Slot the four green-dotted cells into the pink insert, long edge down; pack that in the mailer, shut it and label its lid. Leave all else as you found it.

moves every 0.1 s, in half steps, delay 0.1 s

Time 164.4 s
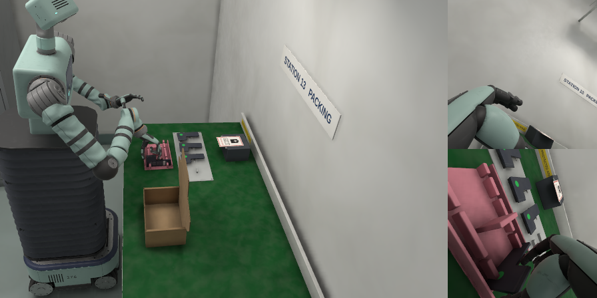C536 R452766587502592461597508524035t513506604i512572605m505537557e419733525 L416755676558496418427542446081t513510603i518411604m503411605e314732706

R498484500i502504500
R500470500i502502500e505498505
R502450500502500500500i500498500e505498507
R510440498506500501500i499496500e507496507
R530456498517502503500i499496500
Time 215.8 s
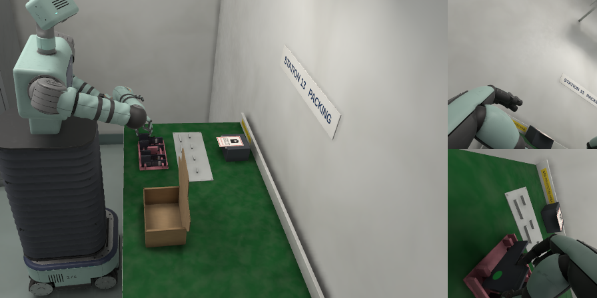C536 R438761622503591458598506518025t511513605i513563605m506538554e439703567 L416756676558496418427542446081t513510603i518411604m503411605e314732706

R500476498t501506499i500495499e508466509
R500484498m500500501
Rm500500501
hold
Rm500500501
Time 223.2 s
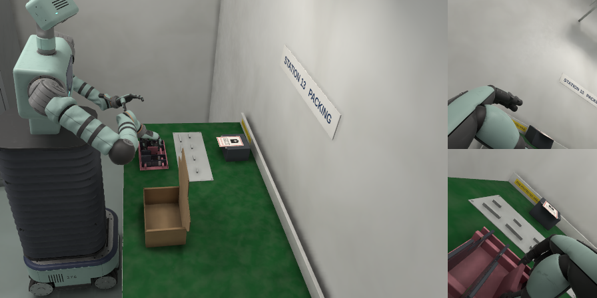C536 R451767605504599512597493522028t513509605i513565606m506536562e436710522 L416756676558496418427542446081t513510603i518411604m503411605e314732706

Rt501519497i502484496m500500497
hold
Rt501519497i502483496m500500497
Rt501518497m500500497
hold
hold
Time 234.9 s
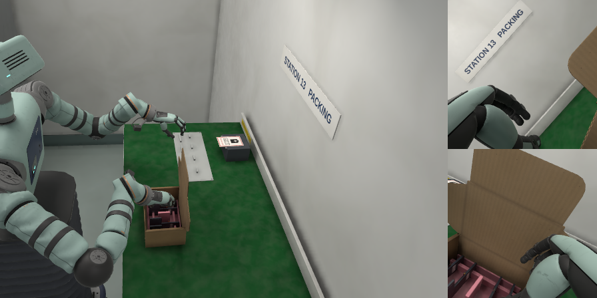C536 R475740488501591542599493511038t513505604i513573605m506537562e443701393 L481709553545589506411545489025t513479604i518443605m504441605e399731582

R506482427538506505500e431484412 L515454432498496502500
R512486428537506503500e432482424 L515454432500496502500
R518490429537506503500e434486438 L514454430500498502500
R527492431538506505500 L514454430500498502500e550458443
R536498434538506505500 L513460432500496502500e545448462
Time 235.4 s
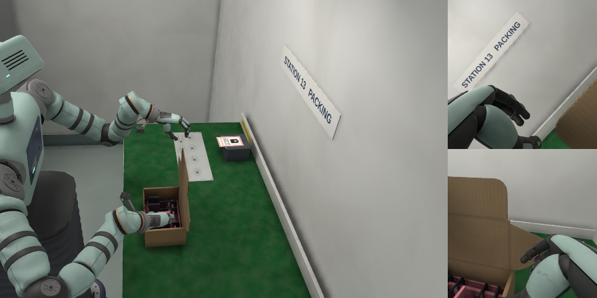C536 R478736469502571571600495503038t513505604i513573605m506537562e425696370 L486697533542590507411543486026t513480604i518442605m504442605e416724563

R542502436537508503500 L513468434498496502500e542444477
R545504438537508503500 L512486438498498502500e532450487
R550504443535506503500 L511506445499500504500e522466487
R558502466529504502500 L509522453e513480493
R564502493521504502500 L505530464498500502500e507486503
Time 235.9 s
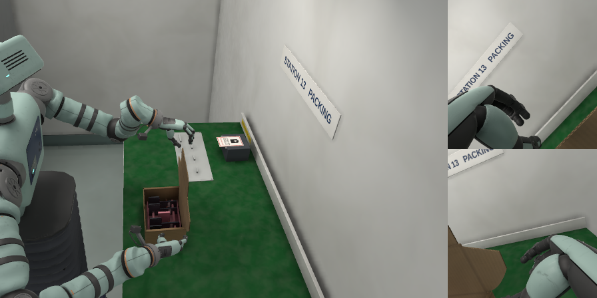C536 R490736452504543590600499496038t513505604i513573605m506537562e415697364 L490692515539592508410540483026t513480604i518442605m504442605e426711556

R551500512 L502526479498500502500e503492504
R530498518502502500500 L500514488
R513496512 L497504495
hold
hold
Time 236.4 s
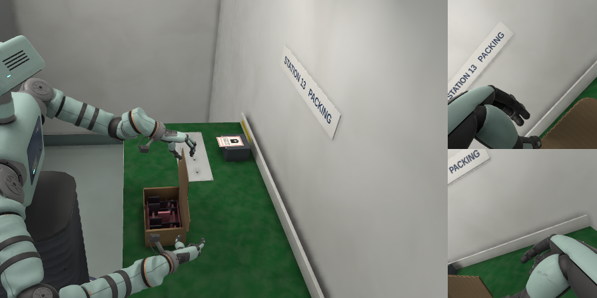C536 R502736452505534594600500494038t513505604i513573605m506537562e423699369 L492698508537592508409538483026t513480604i518442605m504442605e427710555

hold
L498498502
hold
R497496505
R495496505
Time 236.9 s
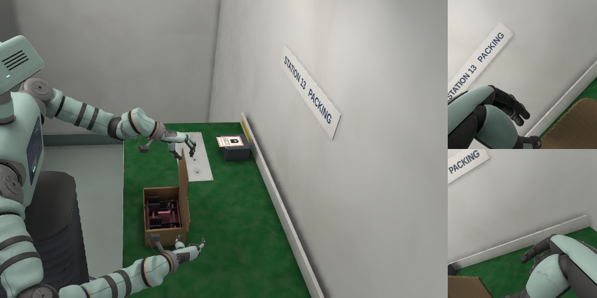C536 R502736452506534594600500494038t513505604i513573605m506537562e423699369 L492698508537592508409538483026t513480604i518442605m504442605e427710555

hold
hold
R498498502
hold
Ri500501500m500500501
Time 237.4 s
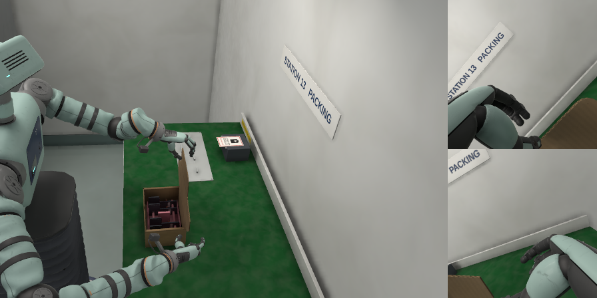C536 R502737453506534594600500494038t513505604i513573605m506537562e423700369 L492698508538592508409538483026t513480604i518442605m504442605e427710555

Rt500497500i501504500m499500508
Rt500492500i503510500m498507525
Rt500487499i504513499m498530539
Rt500487499i504509499m498550535
Ri503507499m499546520
hold
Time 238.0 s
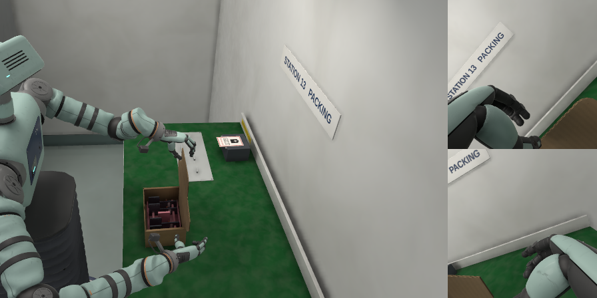C536 R502737453506534594600500494066t513494604i516586605m503559601e423700369 L492698508538592508409538483026t513480604i518442605m504442605e427710555

Rm501512500
hold
hold
hold
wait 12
R496496503t500507501i500494501m500497499 L496506501498500500500t500498500i500501500m500502500
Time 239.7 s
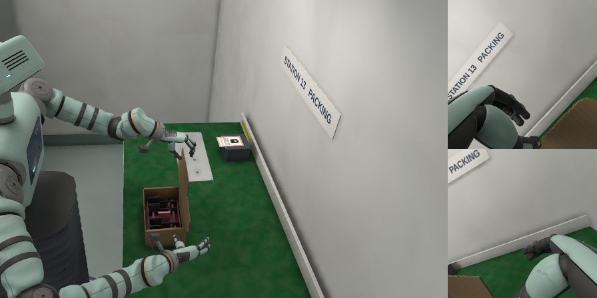C536 R502737453506534594600500494081t513490603i518589604m504589606e423700369 L492698508538592508409538483026t513480604i518442605m504442605e427710555

Rt500512501i500488501m500492499 L494518501t500496500i500504500m500504500
R497496505t500515501i500485501m500489500 L493532504m500504500
Rt500513500i500488500m500488500 L493540504500500502500i500504500m500504500
R497496505t500512500i500488500m500488500 L493534504t500497500i500504500m500504500
R497496505t500513500i500488500m500488500 L495524503498500500500i500504500m500504500
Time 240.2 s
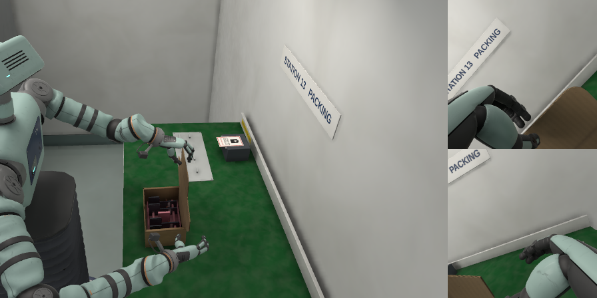C536 R502737453506534594600500494061t513504605i518575605m504579605e423700369 L491705508537593507409537483018t513477604i518445605m504446605e424714557

Rt500508500i500489500m500488500 Lt500497500i500504500m500504500
R497496505t500506500i500495500m500489500 Lt500497500i500504500m500505500
R495496505t500503500i500496500m500495500 Lt500497500i500504500m500505500
R495496505t500503500m500496500 L496498503t500497500i500504500m500505500
R495498507i500497500m500499500 Lt500497500i500504500m500505500
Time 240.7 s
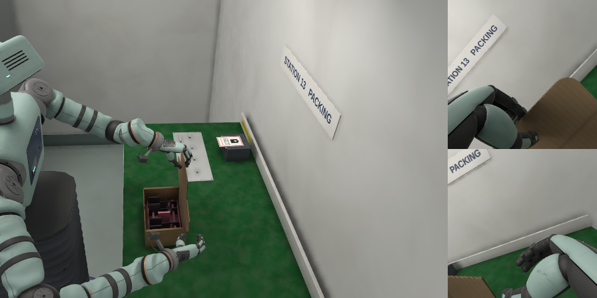C536 R502736454506534594600500494034t513516605i518562605m504563605e423700369 L490709508536593506409537483009t513473604i518451605m504452605e423716558

R495496507t500508499i500493499m500497500 L494498501t500497500i500504500m500505500
R497496507t500501500i500499500m500499500 L485498499502500498500t500497500i500505500
R498496509i500502500 L473500497501500494500t499497500m500501499e493510506
R496496509 L460504494502500487500t500498499i500502499m500502499e486518509
R495496507 L452510493503500483500t501491497i499505497m500504498e480526510
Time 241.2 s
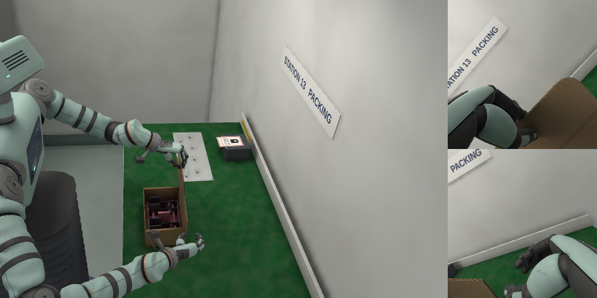C536 R502737455506534594600500494027t513520604i518558605m504561605e423701370 L488709508539592507410539483001t513470604i518456606m503456606e422717558

R495496507 L454516493505500474500t502485494i499510495m500507497e478524521
R495496507 L462522495506498468500t502484493i499511495m501507496e479518529
R497496507 L473526497505500466500t502485494m501508496
R499498506 L484530499507500466500
L490534500507500466500t501488495i499512494
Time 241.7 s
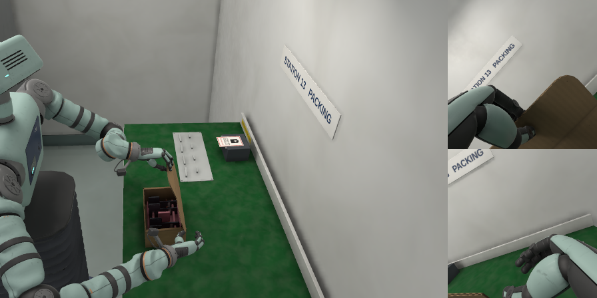C536 R501736457506534594600500494030t513518604i518561605m504561605e423702371 L477713506561579511423562485000t513466603i518456605m504456606e416723564

R501498504 L496540501508500468500t501488495i499512494m500509496
R501498506500498500500 L502544502508500468500e494498520
L505544503505500466500e497498515
L509546504506500470500
R501500504 L511542504507500474500
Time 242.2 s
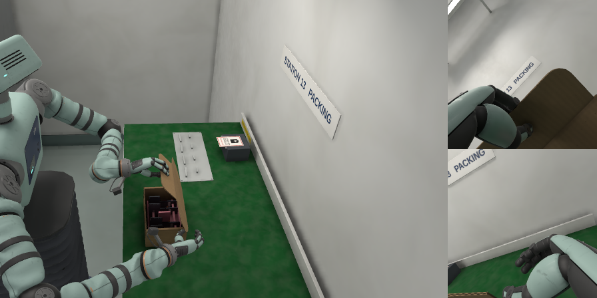C536 R501736458505534594600500495030t513518604i518561605m504561605e424702371 L475719505583553515448585489000t513462601i522453606m503453607e414723570

L507528503504500481500
R497496505 L502518502502500487500
hold
L500502502502500498500
Li495513495m501509495
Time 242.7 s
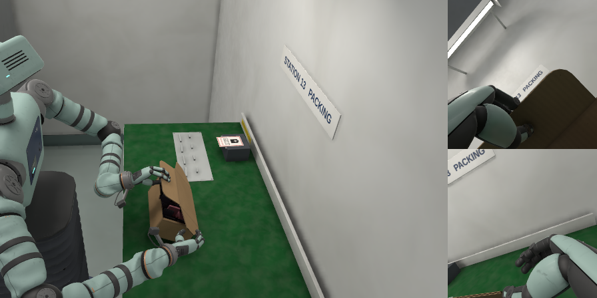C536 R501736458505534594600500495030t513518604i518561605m504561605e424702371 L477725506591538517463592492000t513463601i522454605m503454607e413725570

hold
R500498502
hold
hold
L498494502499500504500t501495498i500507498m500505498
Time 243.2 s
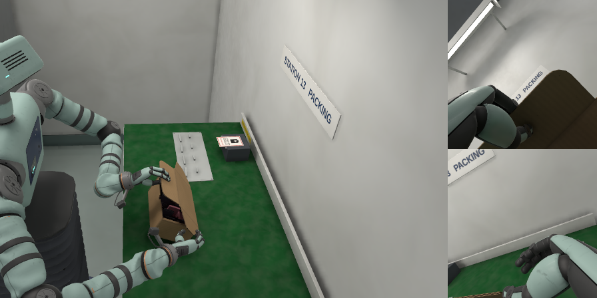C536 R501736458505534594600500495030t513518604i518561605m504561605e424702371 L477725505591538517463593493000t512463601i517454606m504454607e413725570

L496488501498500509500t500499500i501500500m499500500
L498484502498500511500t500501500i500499500m500499500
L501482504498500513500t500502500i500499499m500499499
L505480503496500513500t500503500i499499499m501498499
L505482503496500513500t500503500i500498500m501497500
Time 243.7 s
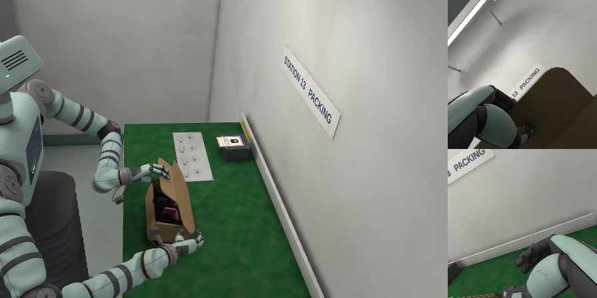C536 R501736458505534594600500495030t513518604i518561605m504561605e424702371 L476722505588545516456589491000t512465602i518451606m504452607e413725570

L505482503498500513500t501511501i499491499m500489499e508488500
L505478503498500513500t501519502i500486499m500489499e510486500
L496470503498500511500t501521502i500486499m499490499
L484464501498500513500t501513502i500493500
L469456506493502514500t500503501i500500501
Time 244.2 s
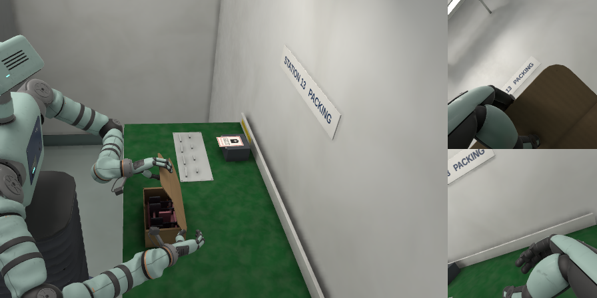C536 R501737458505534594600500495030t513518604i518561605m504561605e424702371 L476717506581556515445583489029t513482604i517438605m504441606e414723570

L460454514486502511500t500496500i500503500
L470470535478504511500t500494500i500503500e481506528
L486486554471508510500t500496500
L495494564467508511500
L497496566466508511500
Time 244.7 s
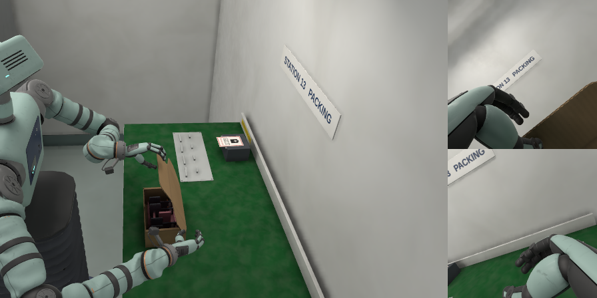C536 R501736458505534594600500495030t513518604i518561605m504561605e424702371 L469709512575567501435573479031t513483605i517439605m503439606e410725576

L497496564465508509500e455480579
L496498562467508509500e451470579
L498502562467508511500e444468577
L500504559466508511500e439466570
L504508558465508509500e435466564
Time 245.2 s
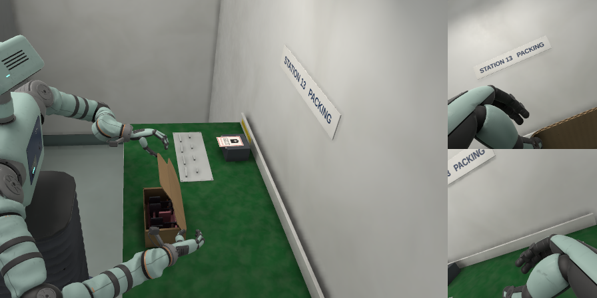C536 R501736458505534594600500495030t513518604i518561605m504561605e424702371 L469710528566570473426556464030t513482605i517439605m503439606e396719597

L506512558467508509500
L508516558467510511500
L511520555466510511500
L515526552465508509500
L519530551465508509500
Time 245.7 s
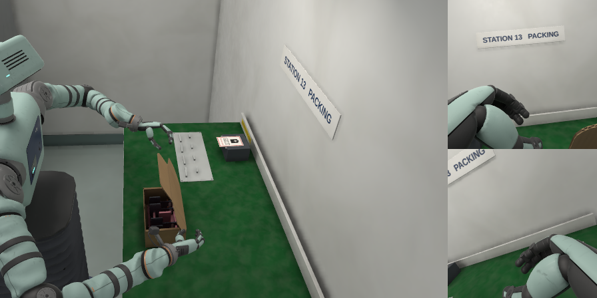C536 R501736459505534594600500495030t513518604i518561605m504561605e424702371 L471714543556563446417535456030t513482605i517439605m503439606e378710611

L520536551467510511500
L524540548467510511500
L526542546465508509500
L525542544465508509500
L523548532471508508500
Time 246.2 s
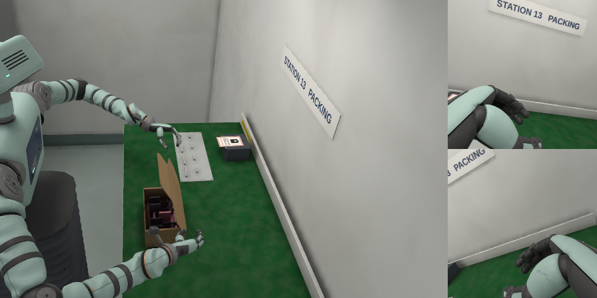C536 R501736459505534594600500495030t513518604i518561605m504561605e424702371 L477725556545546423411512455030t513482605i517439605m503439606e372705615

L520550516477506507500
L510540500487502505500
L504524487
L498510488
L497500495
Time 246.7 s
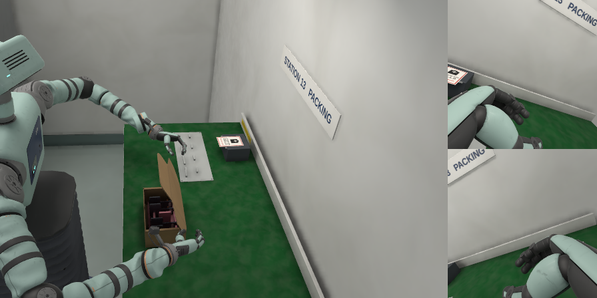C536 R501736459505534594600500495030t513518604i518561605m504561605e424702371 L482736559539534414409499458030t513482605i517439605m503439606e377704614

hold
hold
R496498499501500496500 L496498499501500496500
R492498500502500489500 L491498498502500489500
R485500499503500483500 L485500497503500483500
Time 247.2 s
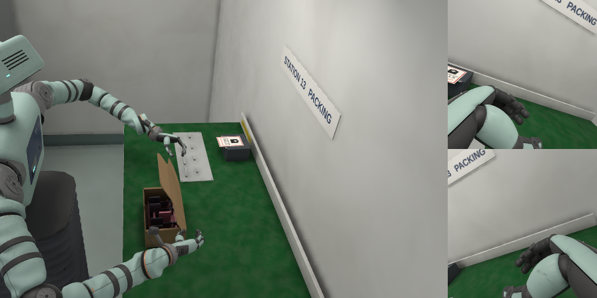C536 R501736459505534594600499495030t513518604i518561605m504561605e423703371 L482737559540534415409501458030t513482605i517439605m503439606e377706613

R481500496503500477500 L479500496505500476500
R478502494505500474500 L476500495505500474500
R479502496505500474500 L479500496505498474500
R485502497504500481500 L484500499504498479500
R491500498504500487500 L490500500502500487500
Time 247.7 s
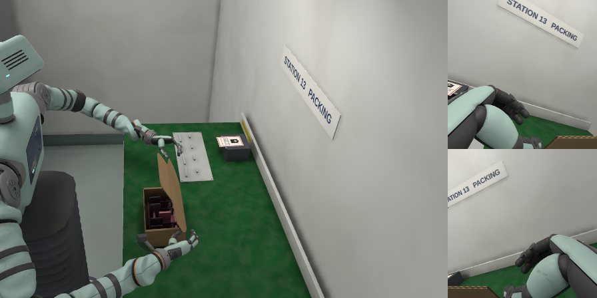C536 R497737458512529595598479495030t513518604i518561605m504561605e414717372 L477737558546529416412521458030t513482605i517439605m503439606e368719609

L496500499501500494500
hold
R498498498
hold
hold
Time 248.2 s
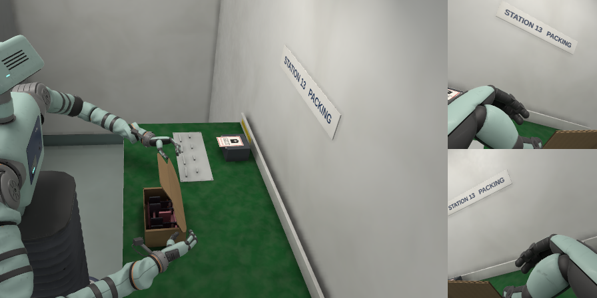C536 R496737457513527595596473494030t513518605i518561605m504561605e411720373 L476738558548527417413527458030t513482605i517439605m503439606e366722607

hold
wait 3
R496498509t500505500i500495500m500495500 L500498488t500495500i500505500m500506500
R494500522500498500500 L501498475500502500500
R491502536498496500500t500505500i500495500m500495500 L507500462500504500500t500495500m500506500
R490504549498496498500t500505500i500495500m500495500 L510504451502506500500t500495500i500505500m500506500
